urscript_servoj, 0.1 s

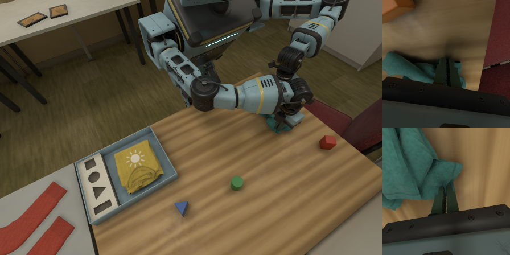R joints 123 4 -87 66 86 -91 -30, 596 12 770, 0 0 -100, 100 3 0, 5. L joints 140 35 -108 118 89 -73 61, 474 124 770, 10 -2 -99, 37 93 1, 4. Torso joints 254. Base. Camera 814 -499 1456, -51 24 -83, 51 86 -6
servoj([2.1473, 0.0666, -1.5160, 1.1457, 1.4971, -1.5924, -0.5269]) # right
rq_move(244) # right
servoj([2.4431, 0.6069, -1.8896, 2.0538, 1.5620, -1.2813, 1.0560]) # left
rq_move(245) # left
set_torso([0.254])
set_base([0.000, 0.000, 0.0000])

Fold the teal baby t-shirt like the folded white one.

servoj([2.1704, 0.0854, -1.4980, 1.1780, 1.5040, -1.6188, -0.4705]) # right
rq_move(240) # right
servoj([2.4673, 0.6033, -1.8629, 2.0331, 1.6123, -1.3169, 1.0035]) # left
rq_move(255) # left
set_base([0.000, 0.000, -0.0001])
